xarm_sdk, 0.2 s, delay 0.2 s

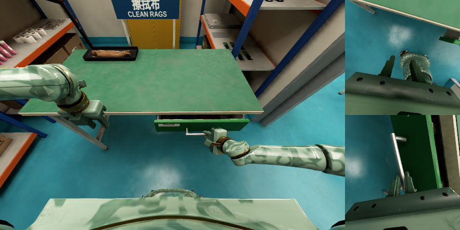R 432 -172 703, 65 33 -68, 72 0 69, 11. L 393 281 873, 1 0 -100, 2 -100 0, 41. Base. Head 0 56. Camera 178 0 1262, 56 0 -83, 0 -100 0
right.set_servo_cartesian([431.5, -171.9, 703.5, 134.4, -13.7, 103.8])
right.set_gripper_position(89)
left.set_servo_cartesian([393.2, 281.4, 873.0, -179.8, -0.3, 0.9])
left.set_gripper_position(314)
base.move(0.0, 0.0, 0.0)
head.move(0.0, 56.1)

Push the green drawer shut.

right.set_servo_cartesian([454.7, -175.6, 703.9, 133.4, -13.5, 102.5])
right.set_gripper_position(0)
left.set_servo_cartesian([393.9, 281.1, 872.6, -179.8, -0.2, 0.9])
